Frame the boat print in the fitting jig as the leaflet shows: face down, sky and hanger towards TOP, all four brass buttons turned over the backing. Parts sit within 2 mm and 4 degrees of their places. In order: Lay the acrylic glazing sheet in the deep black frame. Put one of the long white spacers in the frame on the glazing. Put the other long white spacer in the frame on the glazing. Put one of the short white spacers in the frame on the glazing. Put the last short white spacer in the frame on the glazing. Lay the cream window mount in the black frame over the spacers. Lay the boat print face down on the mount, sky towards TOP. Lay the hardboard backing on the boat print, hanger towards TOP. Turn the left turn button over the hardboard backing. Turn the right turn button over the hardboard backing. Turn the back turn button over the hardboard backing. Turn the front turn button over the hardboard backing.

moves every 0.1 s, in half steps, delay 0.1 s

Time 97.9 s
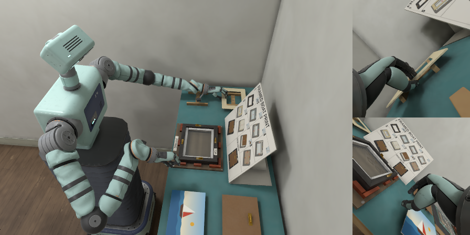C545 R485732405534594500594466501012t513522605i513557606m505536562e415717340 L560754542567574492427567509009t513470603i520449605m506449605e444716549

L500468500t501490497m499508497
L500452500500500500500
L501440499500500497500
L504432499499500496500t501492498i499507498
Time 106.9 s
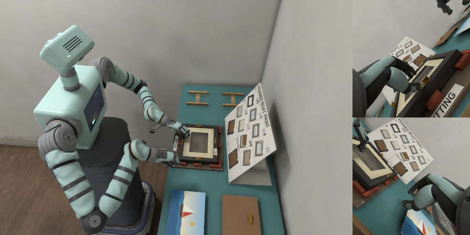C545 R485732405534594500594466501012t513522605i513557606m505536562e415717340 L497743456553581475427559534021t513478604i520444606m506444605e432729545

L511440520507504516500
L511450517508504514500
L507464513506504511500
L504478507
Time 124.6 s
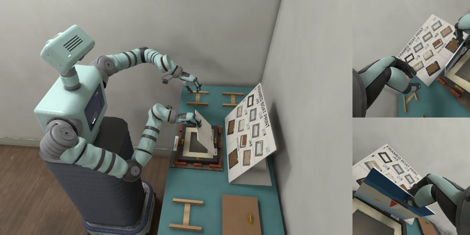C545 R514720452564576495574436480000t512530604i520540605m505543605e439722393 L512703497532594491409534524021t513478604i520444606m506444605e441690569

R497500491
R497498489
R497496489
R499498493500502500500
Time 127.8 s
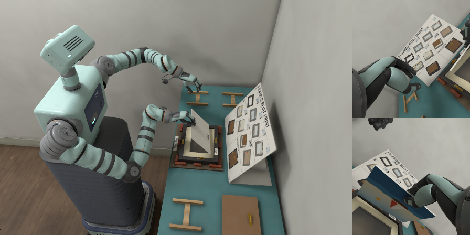C545 R509717454569572491571431488000t513531604i520541605m505543605e438724392 L512703497532594491409534524021t513478604i520444606m506444605e441690569

R516474499498496507500
R509484497499498504500
R503492497
R500494497501500501500
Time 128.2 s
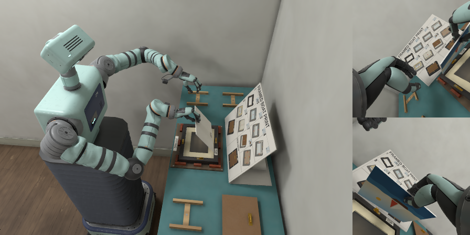C545 R513713454564576492576435490000t513531604i520541605m505543605e442719393 L512703497532594491409534524021t513478604i520444606m506444605e441690569

hold
hold
hold
R497504497503502500500
R497510494507504499500
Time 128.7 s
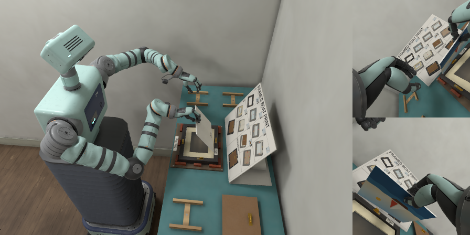C545 R513712454564577492576436490000t513531604i520541605m505543605e442719393 L512703497532594491409534524021t513478604i520444606m506444605e441690569

R500518492511506497500
R499524490513506499500e493510493
R499520493510504499500
R497516494506502500500
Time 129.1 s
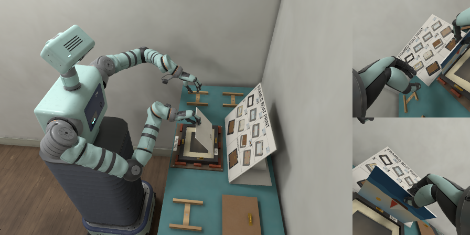C545 R513717452564577496575436482000t513531604i520541605m505543605e440721392 L512703497532594491409534524021t513478604i520444606m506444605e441690569

R499514496503502500500
R497510497
R496504496
R497500491
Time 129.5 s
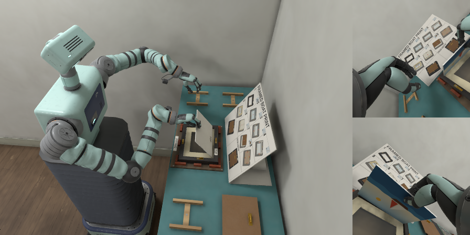C545 R514721452564577497575437479000t513531604i520541605m505543605e439723392 L512703497532594491409534524021t513478604i520444606m506444605e441690569

R497498489
R497498489
R497498491
R499498496497502500500
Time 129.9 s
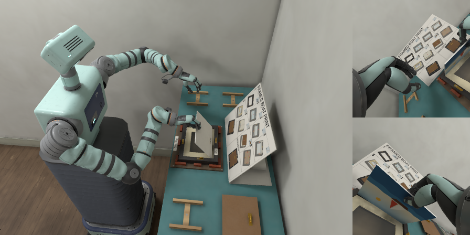C545 R513721450564577497575437480000t513531604i520541605m505543605e438723390 L512703497532594491409534524021t513478604i520444606m506444605e441690569

R503502503494504500500
R504506510492506500500
R500510511490506498500
R491514511493504496500
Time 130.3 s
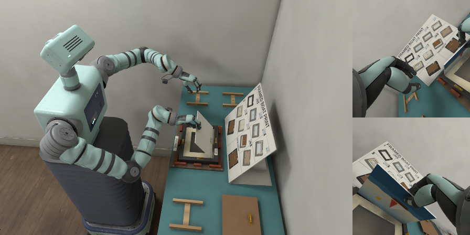C545 R514722451564576492574436480000t513531604i520541605m505543605e439723393 L511703497532594491409534524021t513478604i520444606m506444605e441690569

R476522507497502489500
R465530504500500483500e480518491
R460536502500498480500e480518486
R466538500499498482500
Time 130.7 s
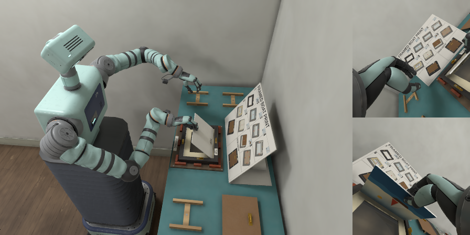C545 R510727454569571488569430481000t513531604i520541605m505543605e436726394 L512703497532594491409534524021t513478604i520444606m506444605e441690569

R482528498499498487500
R496516496502498493500
R504506496
R506500494501498499500
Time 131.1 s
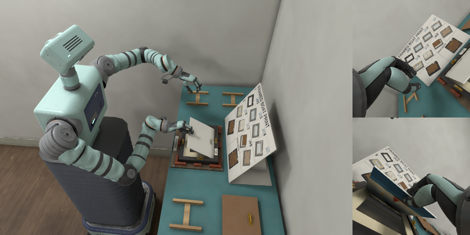C545 R506734454577563489561423482000t513531604i520541605m505543605e433729391 L512703497532594491409534524021t513478604i520444606m506444605e441690569

hold
R501498496
hold
hold
R500502497500500503500t501508497i499498499m500497499
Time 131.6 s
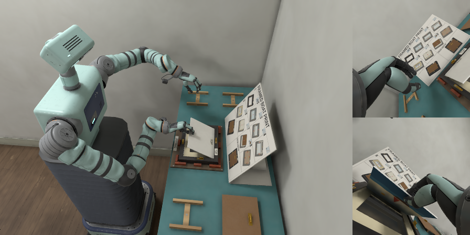C545 R506734454577563490561422482000t513531604i520541605m505543605e433728391 L511703497532594491409534524021t513478604i520444606m506444605e441690569

R499508496500500506500t499500500i500501500m500499500
R497516497498498510500t500499500m500501500
R499522499498496516500t500499500i500503501m500502500
R500526500497494520500i501505501m500503500
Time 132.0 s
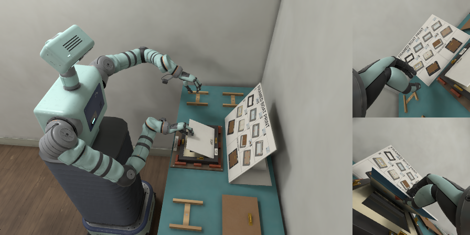C545 R506737454574567491565426484001t513528605i520540605m506543605e433729391 L511703497532594491409534524021t513478604i520444606m506444605e441690569

R501526501497494523500t501499499i501506501m500504500
R500524503495494521500t500493499i501514499m500510500e509492497
R497522503497494517500t501492499i501517498m500513500
R489512503498496510500t500493500i499517496m500509501
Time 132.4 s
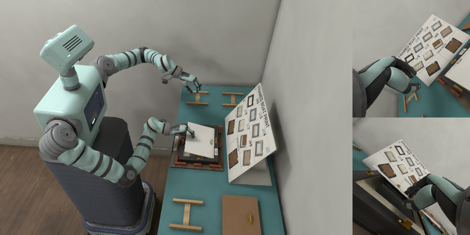C545 R506743454563577492576436489014t513522604i520549607m506550605e433728390 L511702497533594491409534525021t513478604i520444606m506444605e441690569

R480502503t500495500i499509498
R476498501t500499501i499500501
R475496500t500502500i500496502
R476496501
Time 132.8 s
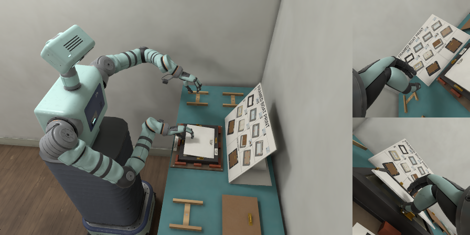C545 R502745455561579492578438490028t513517604i520560604m506556606e432730390 L512703497532594491409534524021t513478604i520444606m506444605e441690569

R477494503
R479484501499500501500i500499500
R480470500500498503500i500499500
R485452496501494510500t500501501e509494494
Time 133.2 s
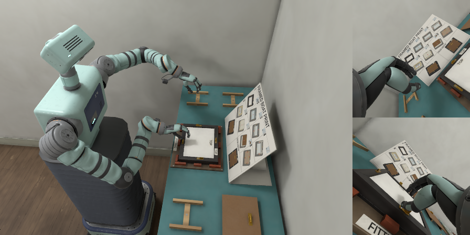C545 R497742456561579492579439491025t513519604i520557605m506556606e429732390 L512703497532594491409534524021t513478604i520444606m506444605e441690569

R490442493503490517500t500503501e516488493
R494448494501490516500t500503500e514488497
R497462497500492511500
R497476497500496508500
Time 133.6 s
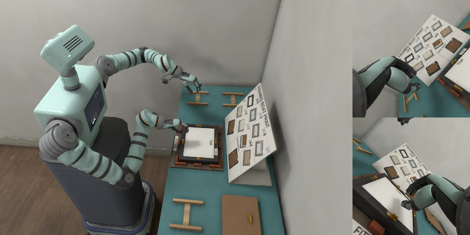C545 R495732455552585497585448496022t513522605i520556605m506556606e431730389 L512702497532594491409534525021t513478604i520444606m506444605e441690569

R497488497
R499494499
hold
hold
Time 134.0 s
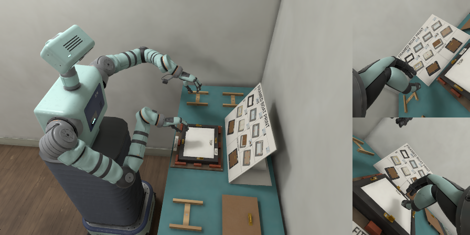C545 R495730455550587498587450496021t513522604i520556605m506556606e432730390 L512703497532594491409534524021t513478604i520444606m506444605e441690569

hold
R505500479t500498500i500503500m500502500
R512504455500500497500
R519508428500500494500
R527512410500502494500e497486414
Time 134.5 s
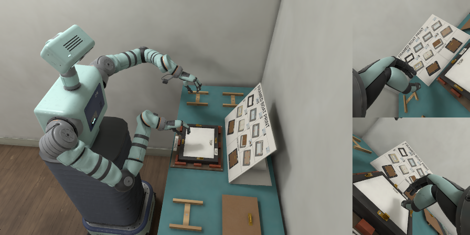C545 R498731449551586497586449496025t513521604i520558605m506558606e431730385 L512703497532594491409534524021t513478604i520444606m506444605e441690569

R530514401500502494500e494478408
R531514400500502494500e490474409
R530512401500504494500e486472416
R530512401499504493500e481470421
